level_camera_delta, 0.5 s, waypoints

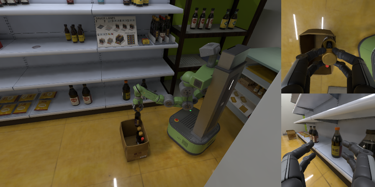R 83 1083 1434, -89 0 46, 46 0 89, 74, tips 18 -45 147, 18 45 147, -18 45 147, -18 -44 147. L -3 1037 1108, 0 100 0, 96 0 28, 14, tips 20 17 144, 18 -12 144, -18 -13 144, -18 19 144. Base. Camera 1489, 2 60 80, 100 -3 0

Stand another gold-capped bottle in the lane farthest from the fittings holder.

R500402500500500500499t500500500m500500500r500500500 L500400500500500500486t498475487i500539471m501538473r501459475 B500500500
